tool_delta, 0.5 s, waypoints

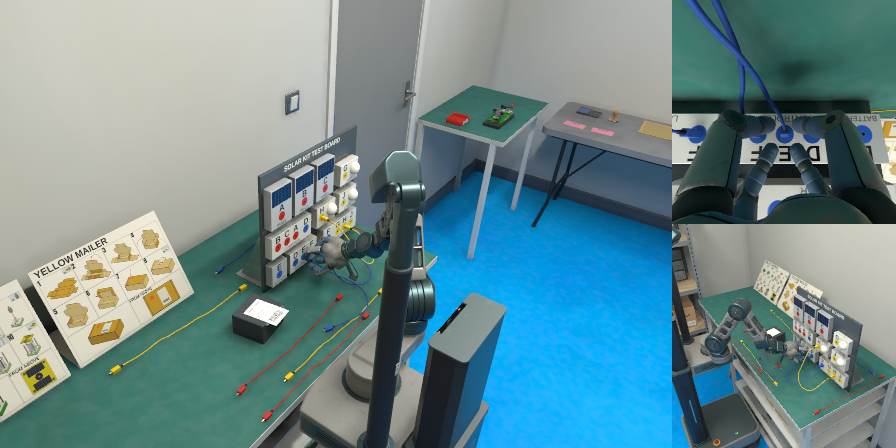R -29 1132 1571, -68 55 48, -73 -59 -35, 34, tips 0 -28 157, 28 0 158, 0 25 157, -24 0 157. Base. Camera 1214, 2 53 85, 100 -4 0

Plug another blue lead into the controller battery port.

R502499502500500500485t500513501i492500501m500492501r508500501 B500500500
